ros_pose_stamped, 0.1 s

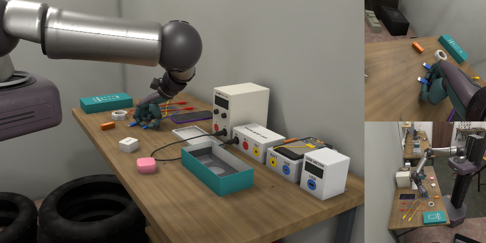R 521 120 -5, -13 -2 -99, -21 98 1, 5, tips 17 32 106, 18 62 108, 6 44 74, -10 40 66, -21 40 59. Base. Camera -146 -692 408, 67 65 -35, 70 -72 0
pose: {position: {x: 0.5215, y: 0.1198, z: -0.0048}, orientation: {x: 0.105, y: -0.992, z: 0.004, w: 0.064}}
gripper: {position: 0.0055}
thumb: {thumb_x: 0.0173, thumb_y: 0.0320, thumb_z: 0.1059}
index: {index_x: 0.0179, index_y: 0.0616, index_z: 0.1076}
middle: {middle_x: 0.0062, middle_y: 0.0435, middle_z: 0.0737}
ring: {ring_x: -0.0100, ring_y: 0.0401, ring_z: 0.0661}
little: {little_x: -0.0210, little_y: 0.0395, little_z: 0.0592}
base: {forward: 0.0000, left: 0.0000, turn_left: 0.000}

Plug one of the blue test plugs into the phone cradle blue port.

pose: {position: {x: 0.5209, y: 0.1199, z: -0.0036}, orientation: {x: 0.105, y: -0.992, z: 0.005, w: 0.065}}
gripper: {position: 0.0022}
thumb: {thumb_x: 0.0173, thumb_y: 0.0334, thumb_z: 0.1059}
index: {index_x: 0.0179, index_y: 0.0567, index_z: 0.1076}
middle: {middle_x: 0.0061, middle_y: 0.0442, middle_z: 0.0742}
ring: {ring_x: -0.0094, ring_y: 0.0402, ring_z: 0.0661}
little: {little_x: -0.0212, little_y: 0.0396, little_z: 0.0584}
base: {forward: 0.0001, left: 0.0000, turn_left: 0.000}
